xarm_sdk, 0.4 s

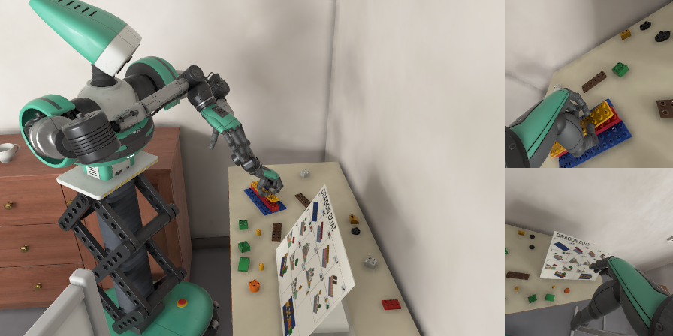R 428 40 1136, 0 -1 -100, 100 0 0, 96, tips 15 -12 123, 21 106 124, 4 106 125, -13 107 122, -28 104 102. L 383 383 766, -1 0 -100, -58 -82 0, 8, tips 17 -30 107, 19 -61 108, 6 -45 63, -10 -43 56, -22 -42 51. Base. Camera 1018 -864 1700, -43 75 -50, 87 49 -2
right.set_servo_cartesian([428.4, 40.3, 1136.3, -179.9, 0.4, 90.1])
right.set_gripper_position(850)
right.move_thumb(14.9, -12.0, 123.1)
right.move_index(21.1, 105.6, 124.2)
right.move_middle(3.9, 106.3, 125.3)
right.move_ring(-12.5, 106.7, 121.6)
right.move_little(-28.1, 104.4, 102.2)
left.set_servo_cartesian([382.6, 382.6, 765.6, 179.8, 0.2, -35.4])
left.set_gripper_position(70)
left.move_thumb(17.1, -30.1, 107.2)
left.move_index(18.7, -61.2, 108.4)
left.move_middle(6.3, -44.7, 62.8)
left.move_ring(-10.5, -43.3, 55.9)
left.move_little(-22.1, -41.6, 51.0)
base.move(0.0, 0.0, 0.0)

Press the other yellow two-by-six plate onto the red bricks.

right.set_servo_cartesian([428.3, 40.3, 1136.4, -179.9, 0.4, 90.1])
left.set_servo_cartesian([381.4, 382.1, 757.5, 180.6, 5.6, -34.4])
left.set_gripper_position(0)
left.move_thumb(17.6, -35.1, 104.2)
left.move_index(19.8, -53.3, 104.4)
left.move_middle(6.3, -44.7, 63.4)
left.move_ring(-10.7, -43.6, 55.6)
left.move_little(-21.7, -41.5, 51.0)
base.move(-0.1, 0.0, 0.0)
